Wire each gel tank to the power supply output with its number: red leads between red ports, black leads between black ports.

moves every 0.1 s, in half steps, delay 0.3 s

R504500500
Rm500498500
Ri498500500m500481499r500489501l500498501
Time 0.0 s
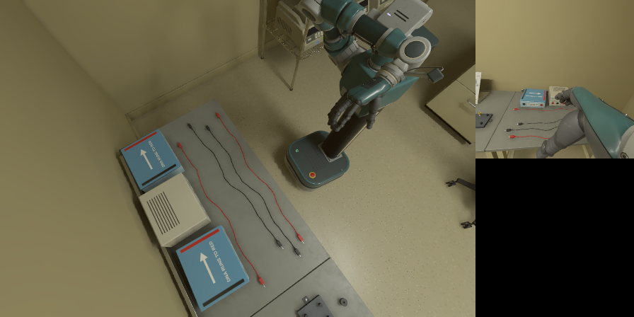C567 R576648337487582445405474484096t515488623i521606624m504606625r487607622l472604602e557621433

R502500498i496500500m500456485r500458494l502476507
Ri495500500m502444462r502436467l506446496
Rm502458456r503448447l507438468
Ri498500500m502481468r502475456l504461454
Rl502488462
Rm500499493
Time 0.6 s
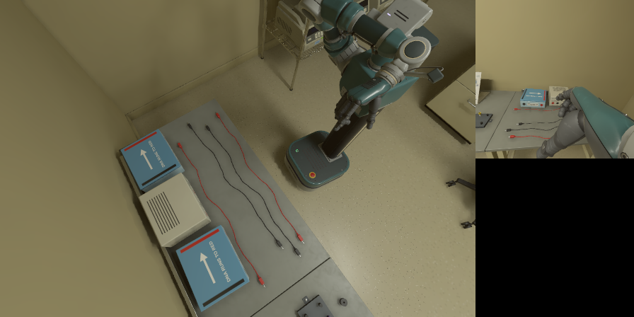C567 R576648337487582445405474484076t515488623i517605624m505553600r488551604l476564606e557621433

Rm500500495r500501495l501501494
R502496500l500500498
R502486500e500486500
R504472500e500472500
R504460500e500462500
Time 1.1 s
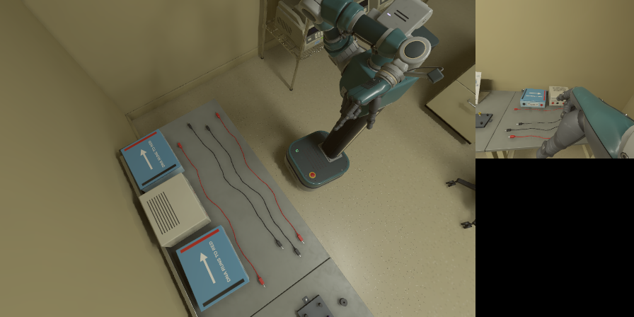C567 R576648337487582445405474484071t515488623i516605624m506544575r490540568l479539560e557621433

R504452500e500458500
R502448498e500456500
R502450498e500456500
R504456498e500458500
R504458500e500458500
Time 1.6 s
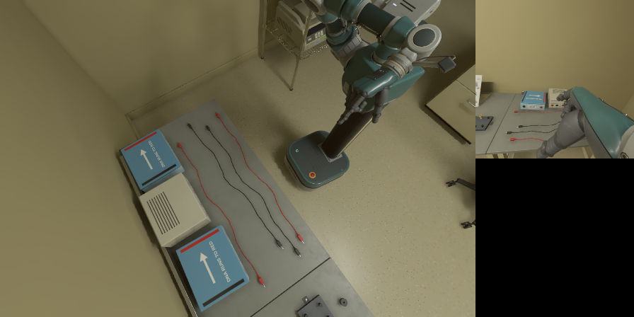C567 R576639337487582445405474484071t515488623i516605624m506544574r490540566l478539560e557613433

R504458500e500458500
R502458500e500458500
R502460498e498460500
R504462498e498460500
R504458500e500460500
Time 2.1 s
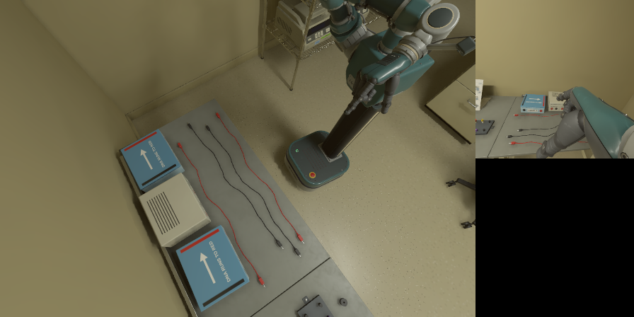C567 R576627337487582445405474484071t515488623i516605624m506544574r490540566l478539560e557602433

R504458500e500460500
R504460500e498460500
R504466498e498460498
R502474498e496464498
R502486498e496478500
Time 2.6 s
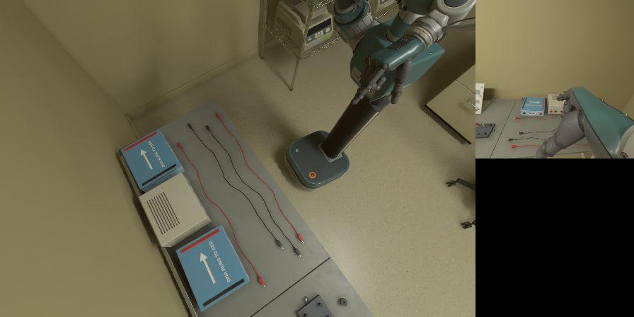C567 R576616337487582445405474484071t515488623i516605624m506544574r490540566l478539560e557591433

hold
hold
hold
R504498500
hold
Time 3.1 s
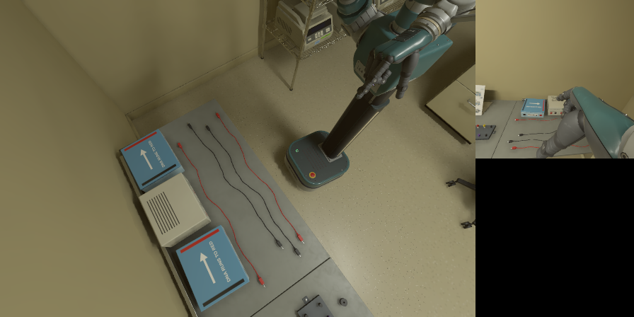C567 R576611337487582445405474484071t515488623i516605624m506544574r490540566l478539560e557583433

hold
R506504497499498494500
R509510493498498486500
R511516489495496475500
R516520484492494467500e474522499
R522524482491494457500e470526499
R528526481490496447500e462534498
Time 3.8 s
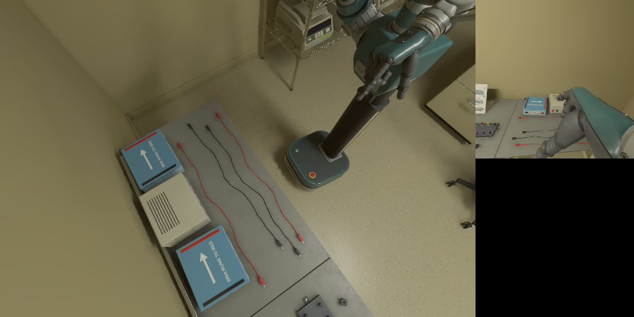C567 R577612336491582444404479484071t515488623i516605624m506544574r490540566l478539560e555585433

R531524479487496436500e454544497
R533518478486498426500e448552496
R537510478488500416500e446560496
R535500480487502406500e444568498
R530486481488506398500e443578502
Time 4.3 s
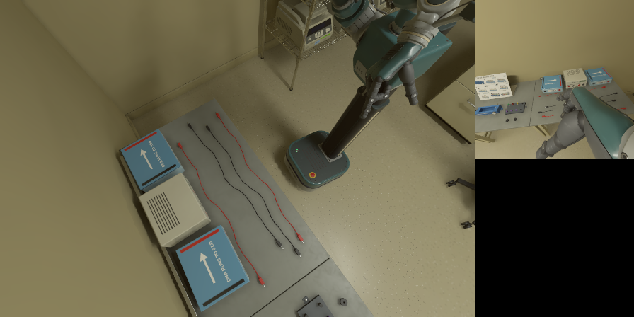C567 R584618331528573437404519480071t515488623i516605624m506544574r490540566l478539560e546593432

R518474484493510390500e445586502
R502462484496512381500e447596504
R482452484498514375500e449604508
R455448485501516369500e454612511
R427448488506518364500e462616514
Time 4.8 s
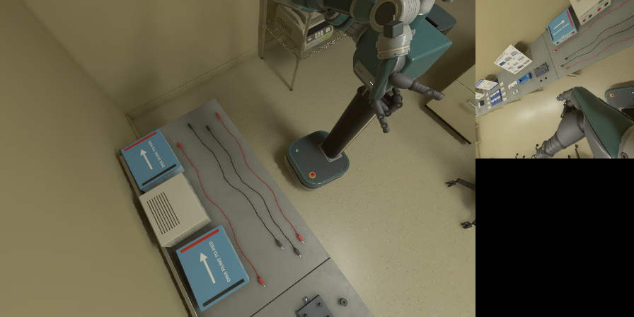C567 R592615325568519429452585477071t515488623i516605624m506544574r490540566l478539560e532611431

R394456490508518358500e470622519
R366472493509518354500
R339496496511518352500
R321524499511516352500
R308558506509516354500
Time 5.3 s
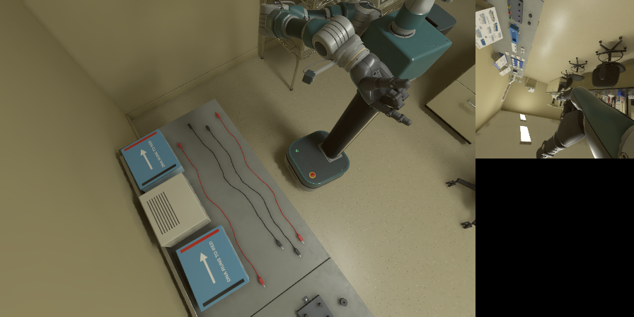C567 R576599322533451419561577479071t515488623i516606624m506544574r490540566l478539560e522639435

R303592514507516354500
R308626524503518355500
R321656536502520359500
R331686553500524361500e536600551
R340700574499530367500
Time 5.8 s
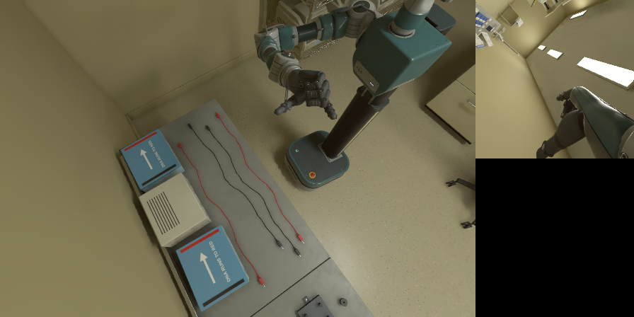C567 R524609323456470415587461469071t515488623i516606624m506544574r490540566l478539560e521669444

R363698591500532379500
R392684600502532394500
R420670601503532406500
R444658600502532414500
R465644597503532422500e520510555
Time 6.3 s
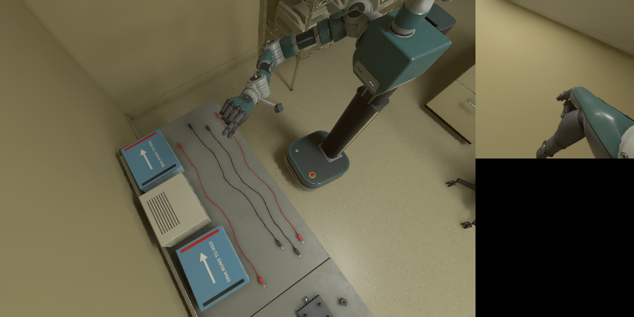C567 R479659339444540427486409461071t515488623i516606624m506544574r490540566l478539560e530693459

R479628592504530432500e516504550
R490610583503526440500e515504544
R500594572502524448500e514504536
R507574561503520458500
R508556549504516468500
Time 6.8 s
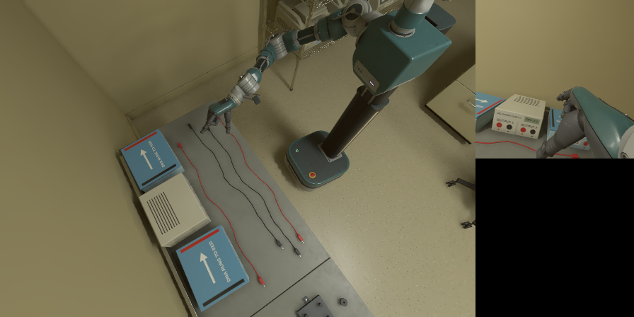C567 R465702366472574439418449475071t515488623i516606624m506544574r490540566l478539560e536698474

R510542537503512476500
R507526523502508484500
R505514511501504492500
hold
hold
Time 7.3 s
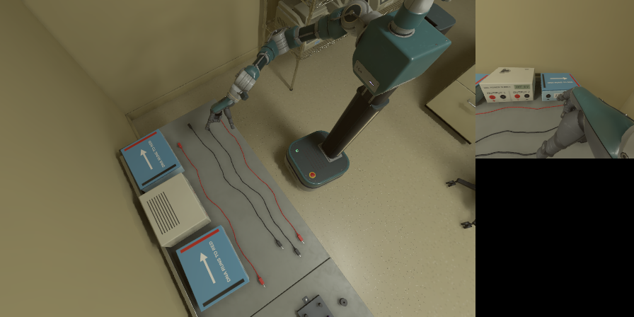C567 R466721382491581443402482491071t515488623i516606624m506544574r490540566l478539560e539699482

hold
hold
hold
R506496499
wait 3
B501502502
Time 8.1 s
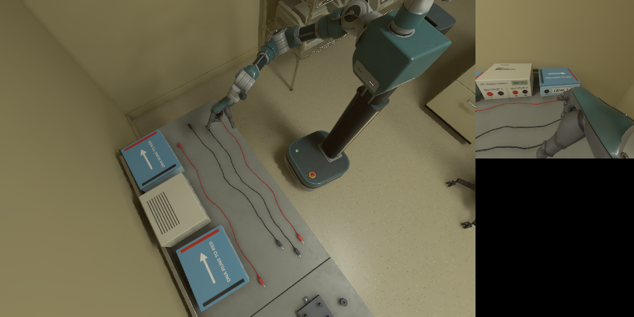C567 R467723383493582443401486492071t515488623i516606624m506544574r490540566l478539560e540699483

B505508508
B510519518
B516530530
B520540539
B524547547
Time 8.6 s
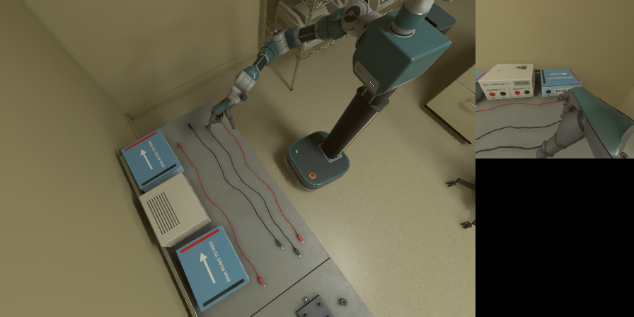C567 R467723379494582443401486491071t515488623i516606624m506544574r490540566l478539560e539699480

B526553552
B528557556
B529560558
B529560559
B528558557
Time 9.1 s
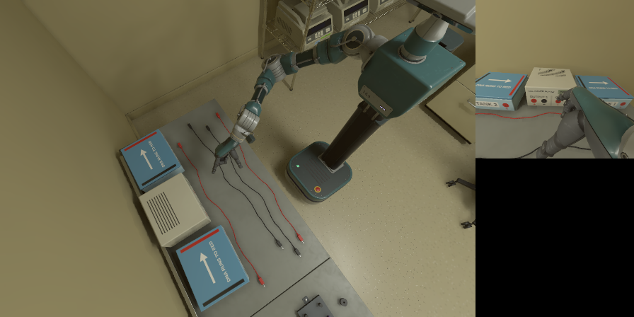C567 R476723325503582443404486475071t515488623i516606624m506544574r490540566l478539560e531699441

B526554553
B524548547
B520540540
R502498502500500500500 B516531531
B511521521
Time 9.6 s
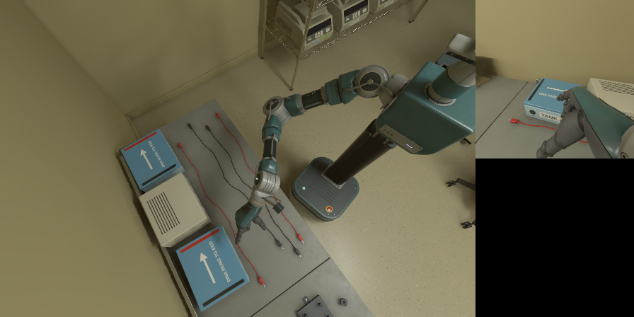C567 R501723260515582445412486456071t515488623i516606624m506544574r490540566l478539560e530699385

B506511510
hold
hold
hold
hold
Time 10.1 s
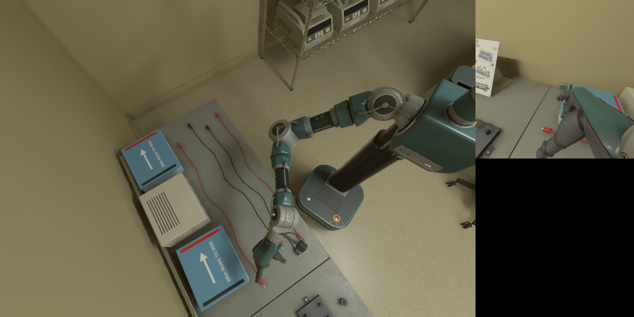C567 R515723235519582446416486448071t515488623i516606624m506544574r490540566l478539560e534699358

hold
hold
hold
hold
R502542500t500503501i500497501
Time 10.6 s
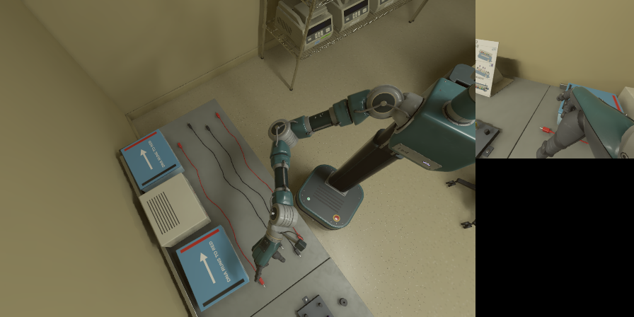C567 R514723236520582446416486448071t515488623i516606624m506544574r490540566l478539560e534699358

R502584498t500508501i500492501
R504594498t500511501i500489501
R504578498t500512500i500488500
R504556500t500512500i500487500
R504538500t500512500i500487500
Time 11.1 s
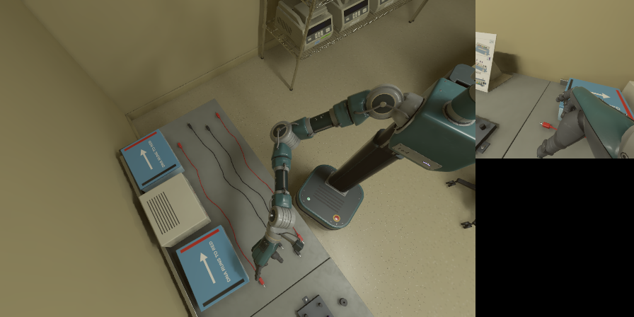C567 R514734236520582446416486448063t515493624i516599625m506544574r490540566l478539560e537702357

R502516500t500514500i500486500
Rt500513500i500487500
Rt500511500i500488500
Rt500509500i500496500
Rt500507500i500496500
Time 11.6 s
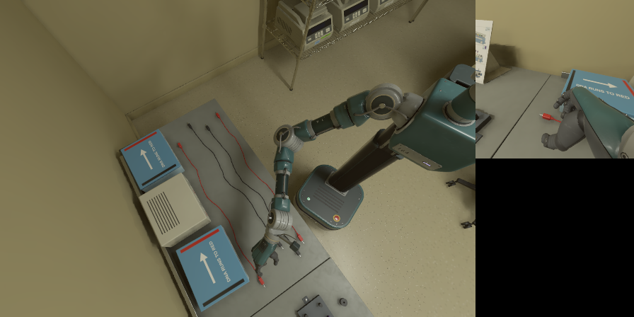C567 R514746236520582446416486448034t515512624i516579625m506544574r490540566l478539560e541707357

Rt500504499i500493499r500500499l501500499
Rt500499500i499499500l501500500
R499508494t500503500i500498500
R483532474t501512498i501490498m500500498r500501498l500500498
R471554456500498500500t500501500i499500500m500500501r500500501l500500501e505498440
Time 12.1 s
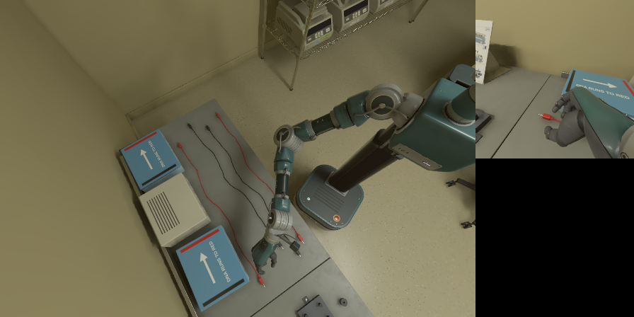C567 R514745236519582446416486448016t515524624i516568625m506543574r490540566l479539559e541707357

R469560454m500500501r500500501l500500501e506494434
R478556467
R490544485500500502500i500503501
R498534498
R502522500
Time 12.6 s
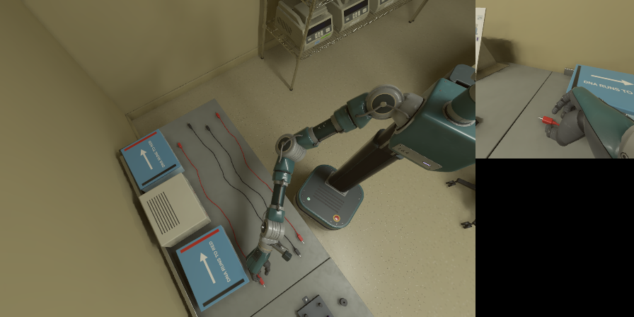C567 R508757227521582447416487447014t515526624i515567625m506543574r490540566l479539560e542707346

R504516500
hold
hold
hold
R502502500t498503501i500495500
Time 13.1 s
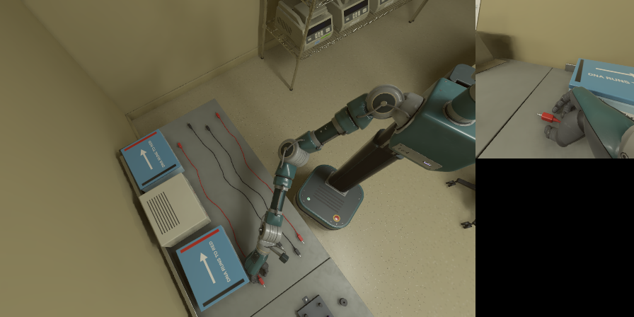C567 R507764226520582446416486447016t516525624i515569626m506543575r490540566l479539560e544708341

R502498500500502500500i500494500
Rt499504500i500493499
R504500500500502502500t499506500i500493500
Rt499506500i500494500
Rt499505500i501495500
Rt499506500i501493500
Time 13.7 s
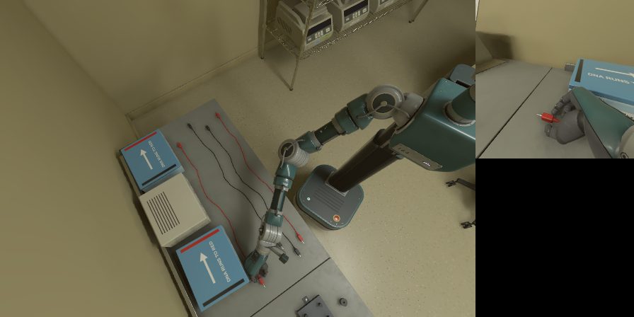C567 R507764226520582446416487448011t516527625i515563625m506543575r490540566l479539560e544708341

Rt499502499i500498499
Rt500507498i501493498m500500499r500500499l500500499
Rt500512496i502489495m500500497r500500497l500500497
Rt500509497i501492497l501500497
Rt500507498i501494498m500500497r500500497
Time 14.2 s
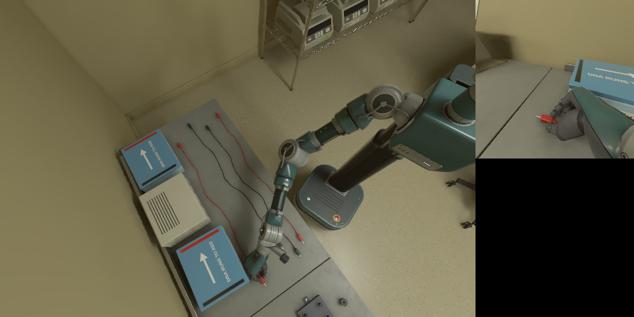C567 R507764226519582446416486448003t516532625i516558626m506543575r490540566l479539560e545709342

R502484500m500500497r500500497l501501497
R502468502500502500500m500500497
R499446512498510496500m500500497r500500497
R497436526499520492500m500500497r500501497l500501498
R492440535497528492500
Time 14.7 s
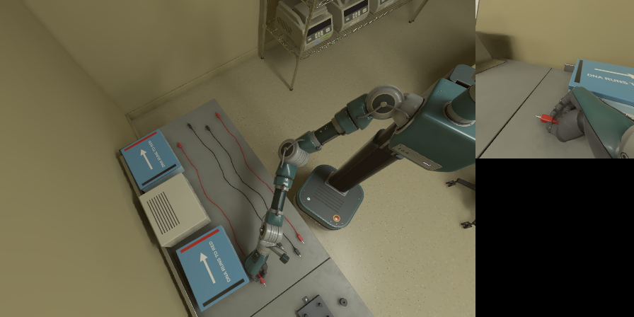C567 R507762226519582446415486449003t516533624i516558626m506544570r490540562l479540556e544709342

R489452539497534490500t501508498i501492498m500500497l500501498
R487462541497536490500t501510497i501490497m500500497r500501498e507512525
R487466541497536490500t501511497i501489496l500501498e505508523
R487472541497534490500t501513496i502488495m500501498r500501498
R489476541497534488500t501514496i502487495m500501498
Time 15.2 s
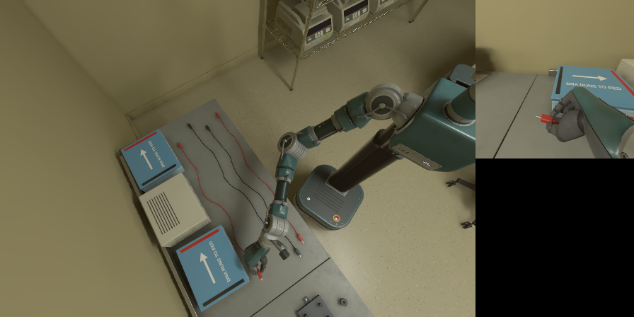C567 R504748234513580441405492470003t516533624i516557626m506544566r490541559l479541553e545711350

R489480541497536488500t502515495r499501499
R489486539497536490500i502487495
R489490539497536490500
R487494539497536488500r500501499
R487496539497534488500
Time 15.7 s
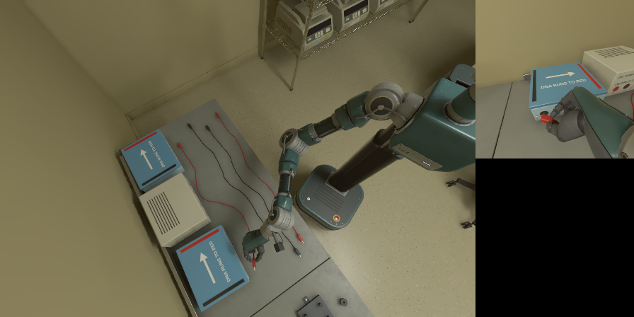C567 R500741245501577436400503502002t516533624i516557625m506545563r490542557l478542551e547714355

R489498541497534490500t501512496i502488496
R489500541497536490500t502511497i502490497e508506499
R489504539499536490500t501509497i501491497e506506497
R487506539499536490500t501508498i501492497
R487508539497536488500t501507498i501493497
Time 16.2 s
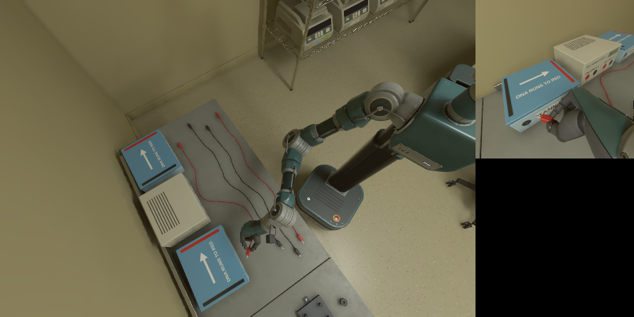C567 R496740256488575435407514533002t516533624i516557625m506545563r490543556l478542551e551717356

R487510539497534488500t501507498i501494498m500500501r500500501l500499501
R489514539497534490500
R487518541499536490500m500499502r500499501
R487522539497536490500r500499501l501500501
R487526539497536490500i501493498
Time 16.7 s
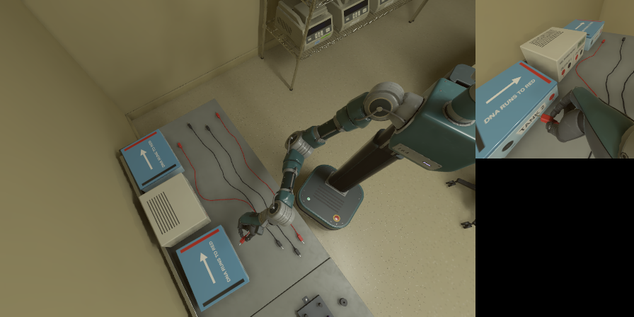C567 R491743267476576439424525561003t516533624i516558625m506545563r490543556l478541551e554720355

R486532537497534490500e503502490
R483540524499526492500
R483542510501516494500
R490528501
R494508497i501492497
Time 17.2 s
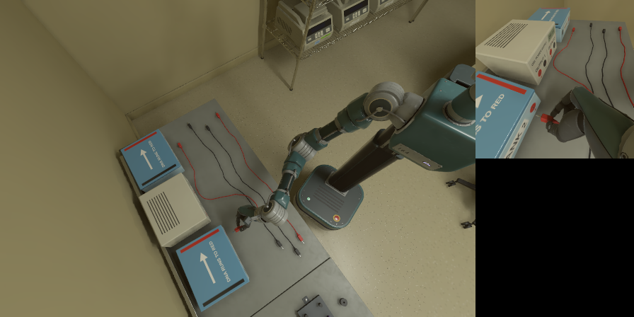C567 R487751277466577446450533580002t516533624i516558626m506544565r490542558l479541552e557722353

R496498498t501506499i501493498
hold
hold
hold
hold
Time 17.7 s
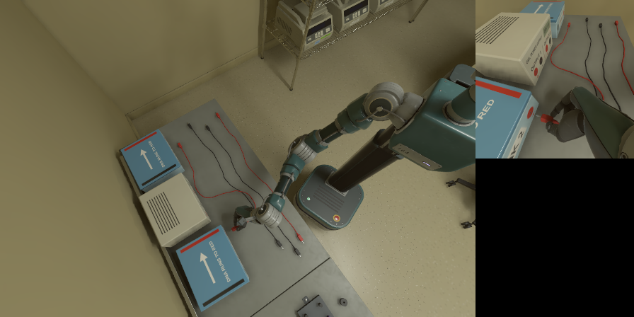C567 R484756277465578448455534582003t516533624i516558625m506544565r490542558l479541552e557721350

R492500497500498498500
R483500494502496496500
R483500494
R489500495
R494498495
R496498498
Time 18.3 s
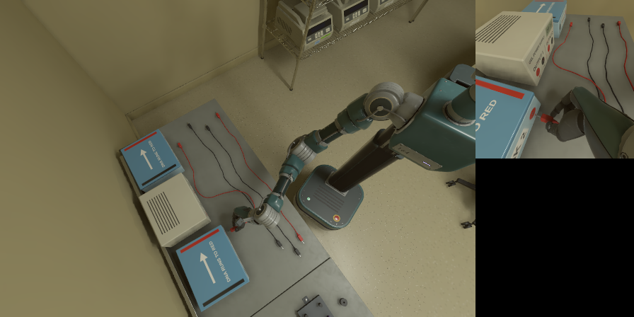C567 R481756277467579448454534582003t516533625i516558626m506544565r490542558l479541552e556720349

R498498498
R498498498
Rt501508498i501493498
Rt501509497i501491497m500501499
Rt502510497i502490497r500501499l500500499
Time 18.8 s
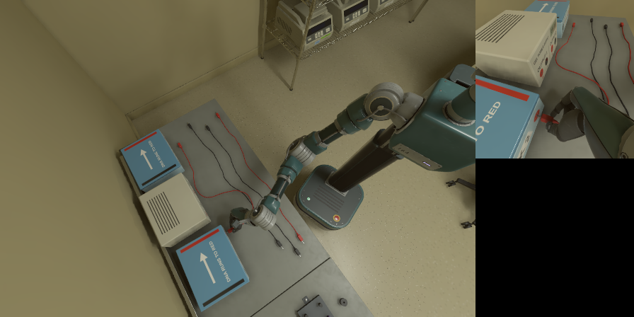C567 R479756276468579449454534582003t516533625i516558626m506544565r490542558l479541552e554719347

Rt502511497i502488496
R500498498496500498500t503515495i503484494m500500499
R496500500485502492500t503523491i504476489
R492500501474502485500t504526489i505474487r500500499
R490500501466500482500i505473487
